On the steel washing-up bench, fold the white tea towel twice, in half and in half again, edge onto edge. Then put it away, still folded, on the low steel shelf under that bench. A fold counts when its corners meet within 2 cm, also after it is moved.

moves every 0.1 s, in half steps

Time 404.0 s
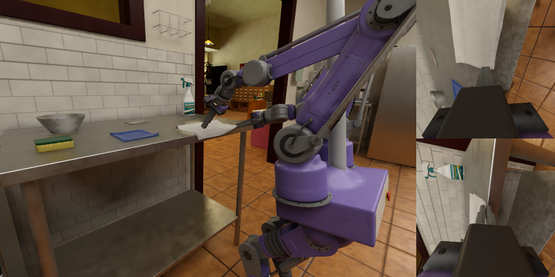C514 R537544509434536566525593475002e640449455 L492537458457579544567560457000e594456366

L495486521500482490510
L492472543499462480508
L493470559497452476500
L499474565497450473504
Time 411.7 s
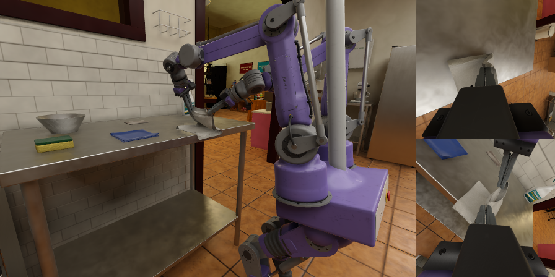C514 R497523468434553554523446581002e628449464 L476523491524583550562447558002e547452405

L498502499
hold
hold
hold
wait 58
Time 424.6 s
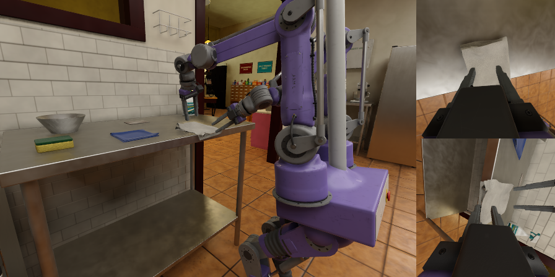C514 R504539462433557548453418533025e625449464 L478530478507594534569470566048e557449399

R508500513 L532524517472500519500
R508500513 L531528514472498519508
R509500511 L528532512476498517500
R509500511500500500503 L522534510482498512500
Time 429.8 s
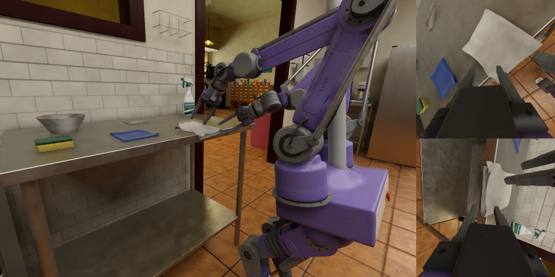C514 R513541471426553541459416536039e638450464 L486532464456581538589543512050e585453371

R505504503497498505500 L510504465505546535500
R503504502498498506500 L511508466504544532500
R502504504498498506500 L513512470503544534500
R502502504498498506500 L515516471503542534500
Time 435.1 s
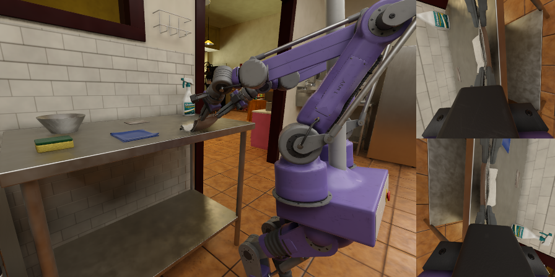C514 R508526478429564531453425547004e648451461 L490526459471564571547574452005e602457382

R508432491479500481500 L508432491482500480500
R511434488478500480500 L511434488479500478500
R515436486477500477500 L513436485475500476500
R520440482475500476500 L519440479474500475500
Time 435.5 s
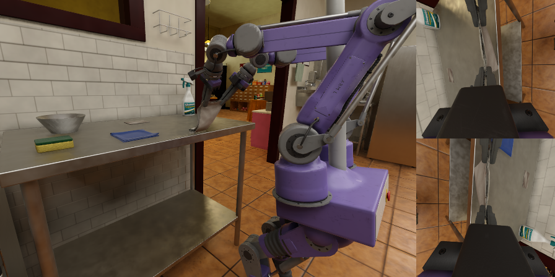C514 R510513476439577520444441557004e652452460 L492513457481577561557559442005e601456382

R524446475474500475500 L524448475474500475500
R529458469474500475500 L528458471474500475500
R533470467474500475500 L533468467474500475500
R533480467477500477500 L533478467477500477500
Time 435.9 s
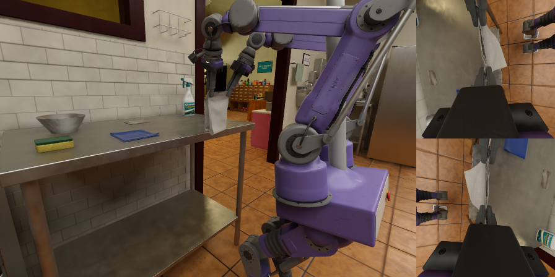C514 R518503469457590502434468568004e648451459 L500503449499591542567532433005e596454383

R531486470480500479500 L531488470482500480500
R520492478486500488500 L520494478487500486500
R511498488493500493500 L511496488493500493500
L505500496
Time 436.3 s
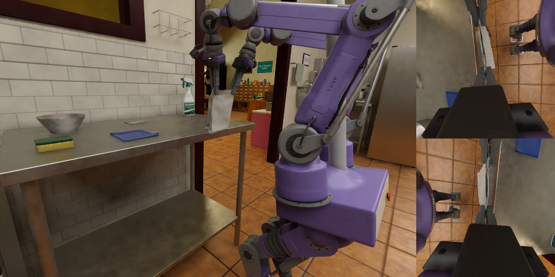C514 R521501465465593494432479570004e646450459 L503501445507593535569521431005e594453384

hold
L500500500
hold
hold
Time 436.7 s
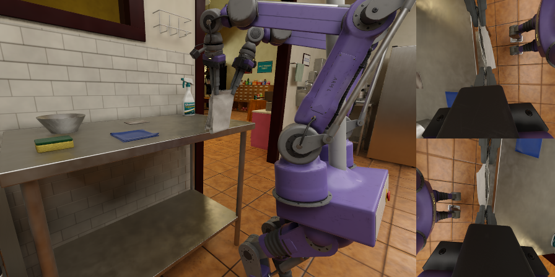C514 R522501465465594494431479570004e646450459 L504501445507593535569521431005e594453384

hold
hold
hold
hold
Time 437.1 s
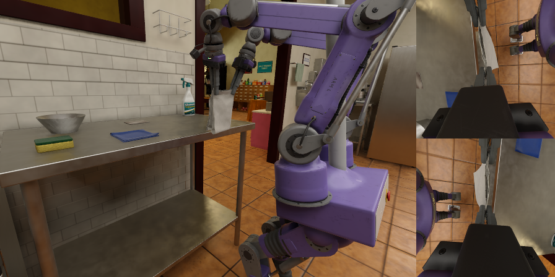C514 R522501465465594494431479570004e646450459 L504501445507593535569521431005e594453384

hold
hold
hold
hold
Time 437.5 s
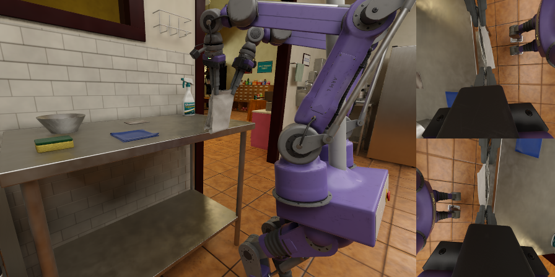C514 R522501465465594494431479570004e646450459 L504501445507593535569521431005e594453384

hold
hold
hold
hold
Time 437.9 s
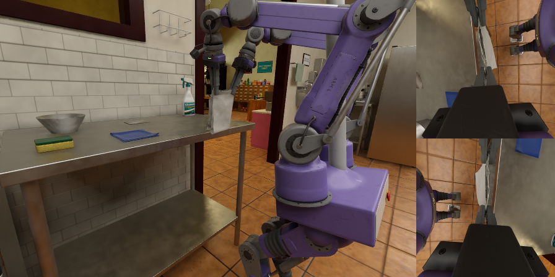C514 R522501465465594494431479570004e646450459 L504501445507593535569521431005e594453384

R500504500 L500506500
R501514498e501514498 L500514500498500499500e498512499
R501526498e501526498 L501524498e497524501
R501534498e501536498 L501534498e500534500
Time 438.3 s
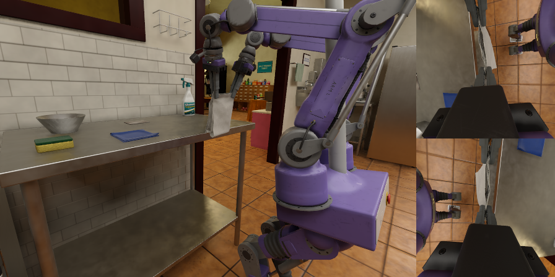C514 R522506464465594494431479570004e646453459 L504505445507594535569520431005e594456384

R502540501e501538498 L501540498e500536500
R499550502e501538498 L499550502e500538500
R499548502e500538500 L499548502e500538500
R500544500e500540500 L500546500e500538500
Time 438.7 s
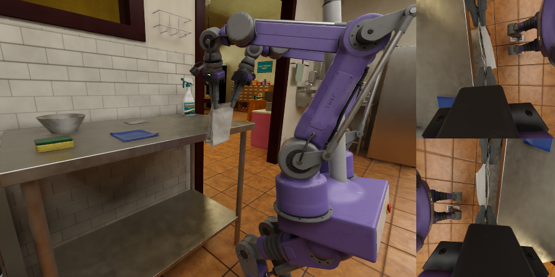C514 R522516465465594494431479570004e646462459 L504516445507594535569520431005e594464384

R500542500e501540503 L500542500e501538503
R500542500e501540503 L500542500e501538503
R499540502e499540504 L497538501e499540504
R499540502e499542504 L499540502e499540504
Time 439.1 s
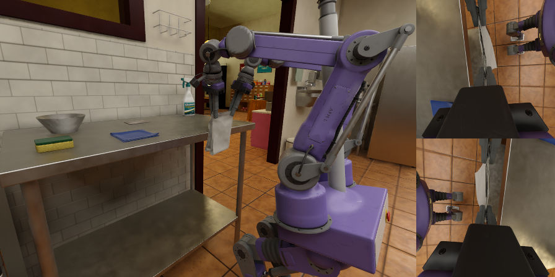C514 R521525465465594494431479570004e646470460 L503525445507594535569520431005e594473384

R500542500e499542504 L500542500e499542504
R500540500e500542507 L500540500e501542506
R500538500e500544507 L500538500e500542507
R500538500e499544509 L499540502e500544507
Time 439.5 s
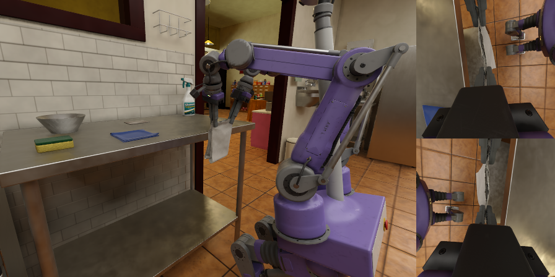C514 R521534465465594494432479570004e646480461 L504534445507594535569520431005e594482385

R500540500e499546509 L499542502e500544507
R500542500e499546509 L498540499e500546510
R500540500e499546512 L498538499e500546510
R499538502e499546512 L500538500e502546508
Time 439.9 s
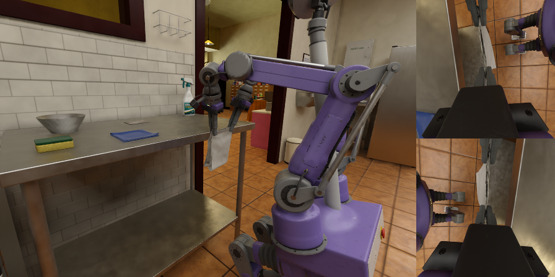C514 R521543465465594494431479570004e646490464 L503543446507594535569520431005e594492387

R499538502e499546512 L500538500e502546508
R500538500e501546513 L501538498e503546509
R501538498e501544513 L501538498e503546509
R503534499e502542511 L501536498e503544509
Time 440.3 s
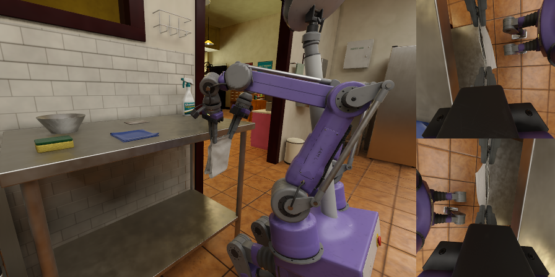C514 R521552465465594494431479570004e646500467 L503552445507594535569521431005e595502389

R503528499e502540511 L501528498e502540508
R501518498e500528507 L501518498e501528506
R501508498
hold
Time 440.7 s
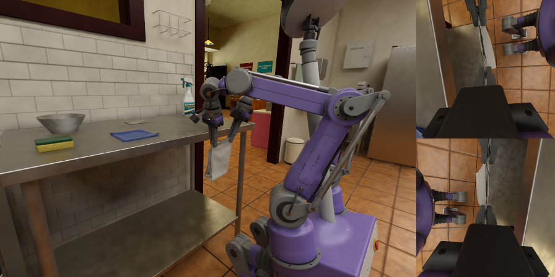C514 R522555464465594494431479570004e646506468 L504555445507594535569521431005e595508391

L500502500
hold
hold
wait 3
R498534499 L498532499
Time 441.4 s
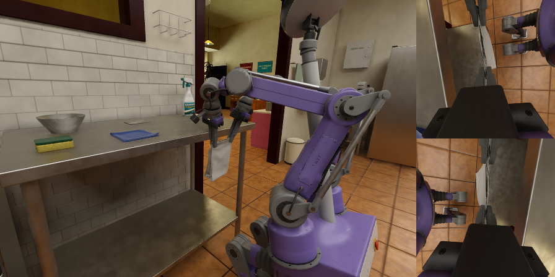C514 R522555464465594494431479570004e646506468 L504555445507594535569520431005e595508390

R498568499498500499500 L497568498
R497590501 L497592498498502499500
R496600499498500499500 L495602497
R496606499497500498500 L494606498497500498500
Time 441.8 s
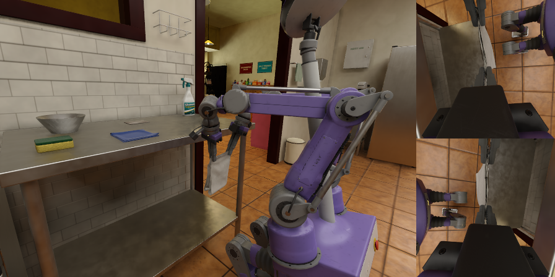C514 R521573464465594493431480570004e646506466 L503573445508594534568520430005e596508389

R496608499 L494608498
R494608501498500496500 L491608499496500499500
R494606501498500496500 L491608499
R493606503498500496500 L491608499497500498500
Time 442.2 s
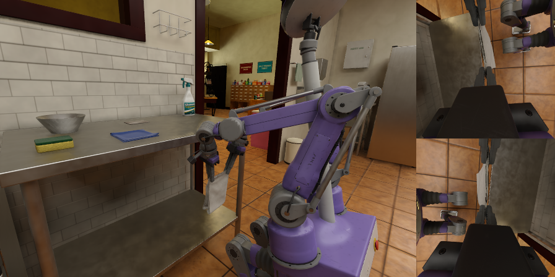C514 R519597464467594491431483570004e638504465 L501597445509594532569518430005e588506390

R493608503496500495500 L493606500495500497500
R491608506496500495500 L489606502495500497500
R488606506496500495500 L487606505495500497500
R486606510496500495500 L483606507493500495500
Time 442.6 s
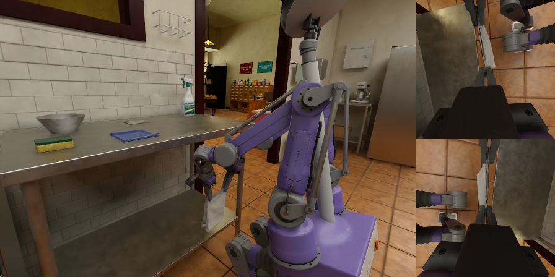C514 R517621465469594488431486571004e619504467 L499621445511595530569514429005e569503397

R482604512496500495500 L480606511
R476602517 L474602516497500498500
R467596526501500498500 L466596525
R454584539503500502500 L452586537502500504500
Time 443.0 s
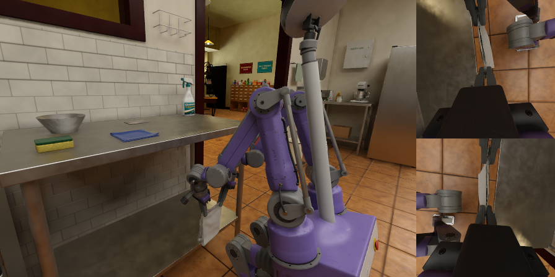C514 R512644469471595487430488571004e594511471 L494644449513595528570511429005e541508410

R442574552508500506500 L440574551507500507500
R433562561512500508500 L433560561510500510500
R429550567514500512500 L427550566511500512500
R427536574517500517500 L425536570517500517500
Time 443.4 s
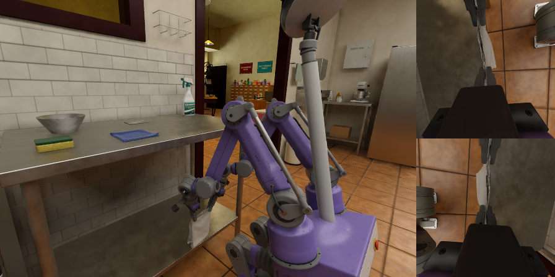C514 R498658482465593494431479570004e577523477 L480658462507594535568521430005e522519420

R427522574521500522500 L427522574521500522500
R433512568525502524500 L432510567526500525500
R441504561528502527500 L439504560528500527500
R444500556529500528500 L444502556528500529500
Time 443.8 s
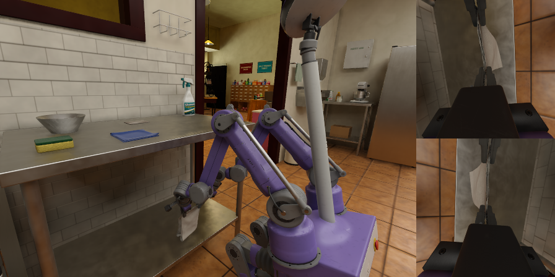C514 R483662496449586510437456564004e570530480 L465662477492586551562545436005e514527425

R446500557529500528500 L444500556528500529500
R443500558528500529500 L444498556529500528500
R443502558528500529500 L443500558528500527500
R445502559528500527500 L443500558528498527500
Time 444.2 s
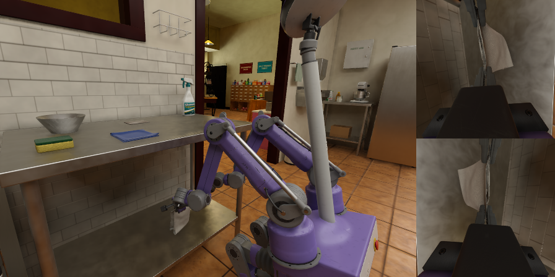C514 R472662507435572524447434554004e563539483 L454662488477572566552566446005e508536429

R445500559526502525500 L442500559528498527500
R443500558521502519500 L443500558520500521500
R443502558514500512500 L443502558511500512500
R446502557505500506500 L445500554507500505500
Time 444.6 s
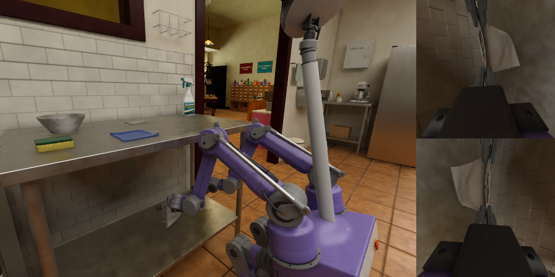C514 R458663522424555536460418540004e558550486 L440663503466555576539582459005e502546434

R448502554 L448500554503500502500
R450500551 L449500552
R453500550 L451500549
R456500545 L456500545
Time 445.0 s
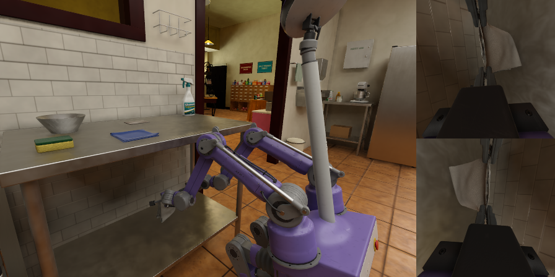C514 R447663533424554536461417540004e556556489 L429663514466554577539583459005e501552436

R462500537 L464500538
R476500525 L476500525
R488500514 L486500513
hold
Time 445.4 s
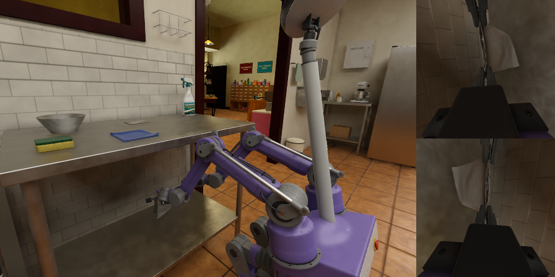C514 R441663539424554536461417540004e555560491 L423663520466554577539583460005e500556438

R499500502
hold
hold
hold
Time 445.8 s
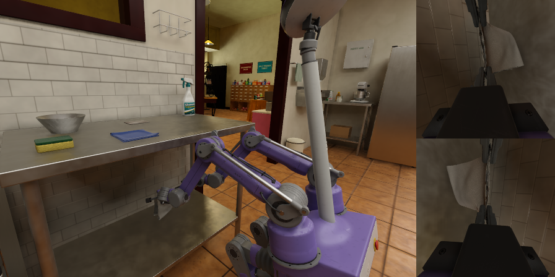C514 R441663540424554536461417540004e555560491 L423663520466554577539583460005e500556438

hold
hold
hold
hold
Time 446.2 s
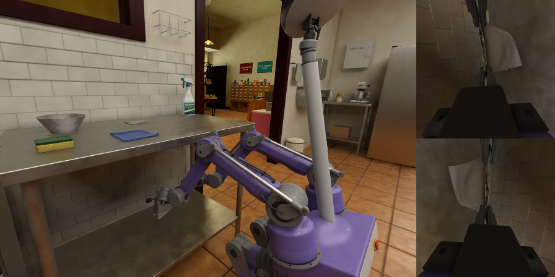C514 R441663539424554536461417540004e555560491 L423663520466554577539583460005e500556438

hold
R499502502 L499502502
R492514509 L492514509
R487530515 L484530516
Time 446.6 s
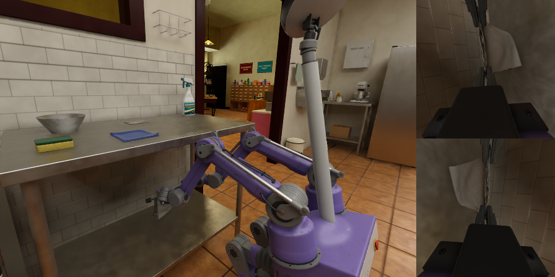C514 R440664540424554536461417540004e555562491 L422664521466554577539583460005e499557438

R493540507 L492540509
R505542493498500499500 L506542495498500499500
R523536477496500495500 L523536477495500497500
R537532465495500494500 L536532462493500493500
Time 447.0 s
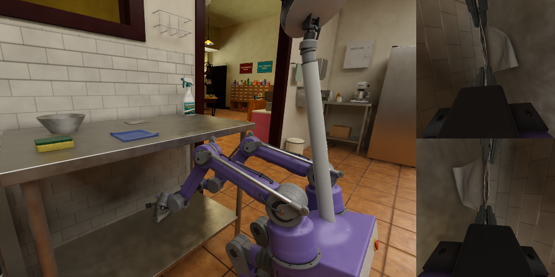C514 R441673539425555535460419542004e553568491 L423673520466555576540582458005e498563439

R544532455493500493500 L542532454493500493500
R546536451493500493500 L545536453493500493500
R545540456493500493500 L545540453493500493500
R542544456493500493500 L544544455493500493500
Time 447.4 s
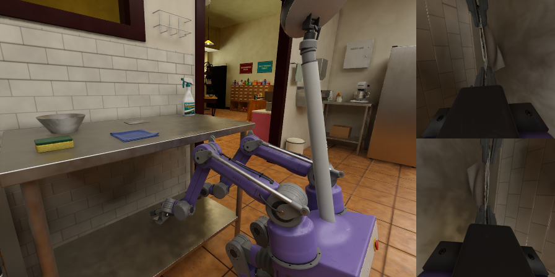C514 R451681529427561532456423546004e553566490 L433680510469561573544577455005e497562438

R540548460493500493500 L538550459492500494500
R536552462493500493500 L536552462493500495500
R532552468495500494500 L530550467495500494500
R527550472496500495500 L524548473495500494500
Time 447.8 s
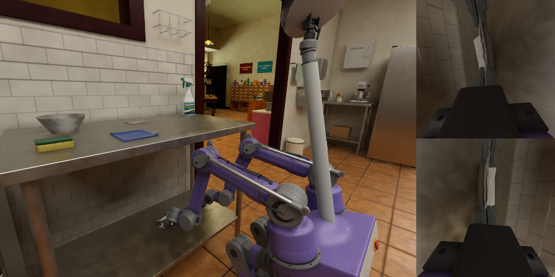C514 R459692521430565529452427549004e551570489 L441691502472565571548573451005e495568438

R524546475495500497500 L523548477495500497500
R522544479 L522546479497500498500
R517538483499500497500 L517538483
R514530487499500497500 L513530485
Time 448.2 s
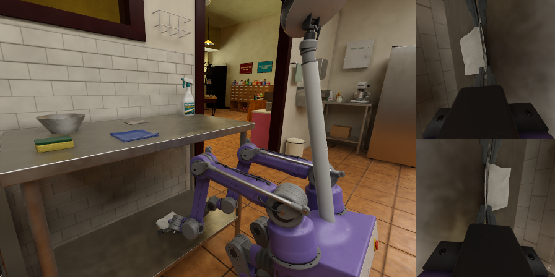C514 R464701516431567528451429550004e550577488 L445701497473567569549571450005e494575438

R511524491 L511524488
R508520491 L508520491
R506514495 L505514493
R504506498 L502508497
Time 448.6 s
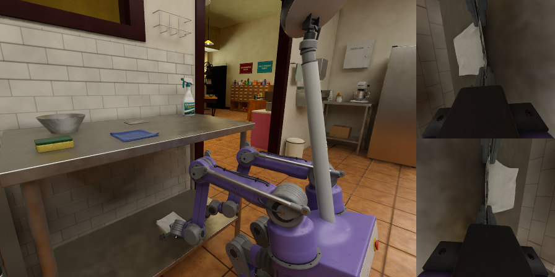C514 R465705514432568528451429551004e549581488 L447705495473567569549571450005e493579438

R501502498 L501502498
hold
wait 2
R499498502500500500510 L499498502500500500510
R499498502500500500512 L499496502500500500511
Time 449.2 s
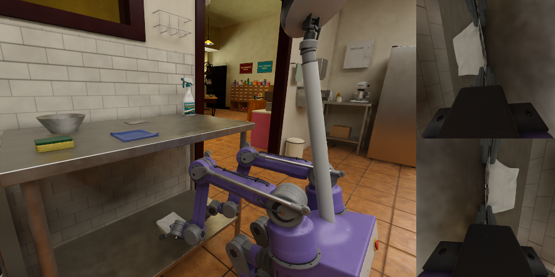C514 R466706514432568528451429551004e549581487 L447706495473567569549571450005e493579438

R499498502
R501496498 L501498498
R507498493 L506498495498500499500
R514500487498500499500 L511500488497500498500
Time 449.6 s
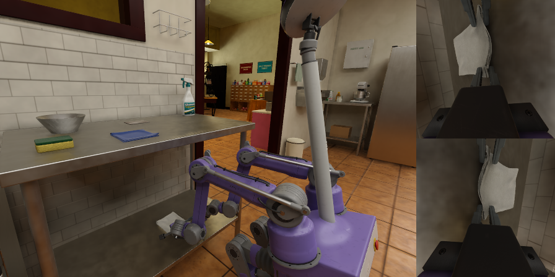C514 R466705514432568528451429551016e549580487 L448705494474568569549571449016e493578438

R516500484497500498500 L516500484497500498500
R517500483496500495503 L518500481496500495503
R519498479495500494500 L521498480495500494500
R522494479493500493505 L524494480493500493508
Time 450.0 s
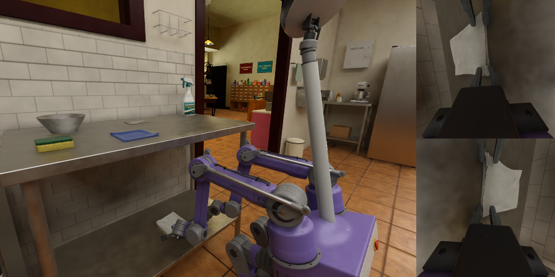C514 R469705510434570526449432552019e549578487 L451705491475570567551568448017e493576438

R525486481491500492500 L524486483491500492500
R524480487490500490500 L524482487491500492500
R517484493493500493500 L517484493493500493500
R509492497495500497500 L509492497
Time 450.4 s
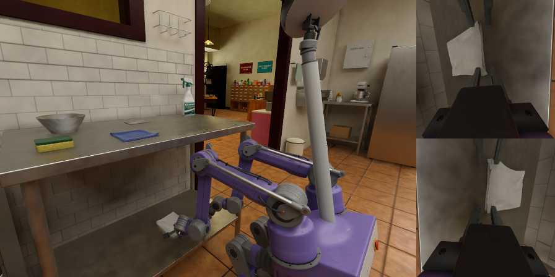C514 R475702507438576521445439557024e550571487 L456702487480576562555561443024e494569438

L504498498
hold
hold
hold
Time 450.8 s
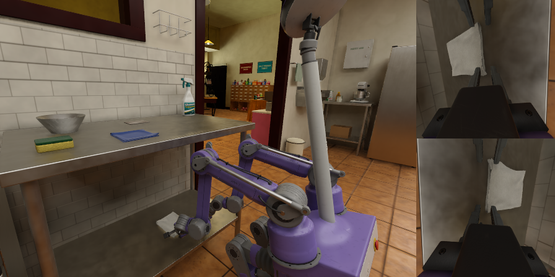C514 R475701506439576520444440558024e550570487 L457701487480576562556561443024e494569438

L495504514
L492510526
L489514529
L490514525
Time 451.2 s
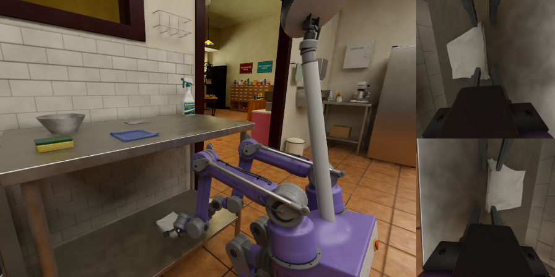C514 R475701506439576520444440557024e550570487 L455703491480576562555561443024e495571439

L490512518
L492508512
L495506507
L498504503
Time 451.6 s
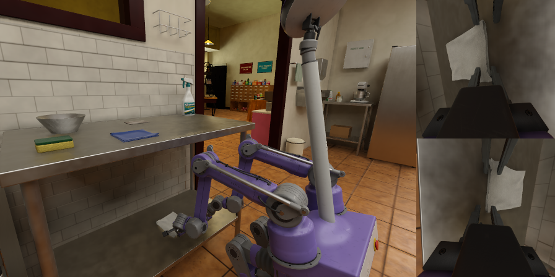C514 R475701506439576520444440557024e550570487 L454705494480576562556561443024e495573440

hold
hold
L496500502497500498500
L492502504493500495500
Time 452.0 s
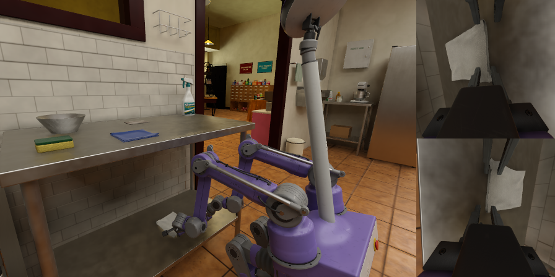C514 R475701506439576520444440557024e550570487 L453706495481577561556559442024e495573440

L492502504
L494500505499500497500
hold
L497500501
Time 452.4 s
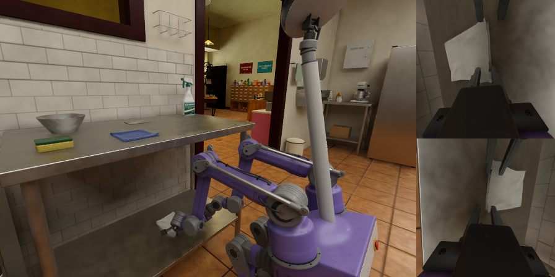C514 R475701506439576520444440557024e550570487 L452706496483578560557558442024e495573440

hold
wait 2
L498500499
L496500499
L496500499
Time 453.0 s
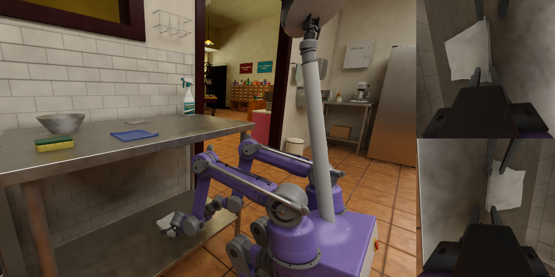C514 R475701506439576520444440557024e550570487 L451706495482578560557558442024e495573440

L496498499
L496496499
hold
hold
